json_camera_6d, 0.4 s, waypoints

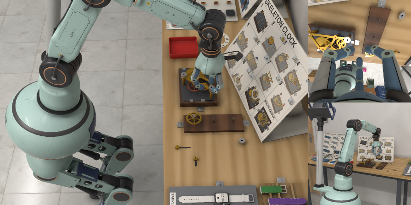R 180 -56 1626, 4 66 75, -39 70 -60, 29, tips 0 -22 146, 20 12 146, -19 11 146. Base. Camera 1315, -4 -66 -75
{"arm": {"position": [0.180, -0.056, 1.626], "rotation": [0.921, 0.263, -0.288, -0.388, 0.700, -0.600], "gripper": 0.029, "thumb": [0.000, -0.022, 0.146], "index": [0.020, 0.012, 0.146], "middle": [-0.019, 0.011, 0.146]}, "base": [0.000, 0.000, 0.000]}

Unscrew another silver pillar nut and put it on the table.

{"arm": {"position": [0.124, -0.110, 1.681], "rotation": [0.577, 0.595, -0.560, -0.816, 0.454, -0.358], "gripper": 0.029, "thumb": [0.000, -0.023, 0.146], "index": [0.020, 0.012, 0.146], "middle": [-0.019, 0.011, 0.146]}, "base": [0.000, 0.000, 0.000]}
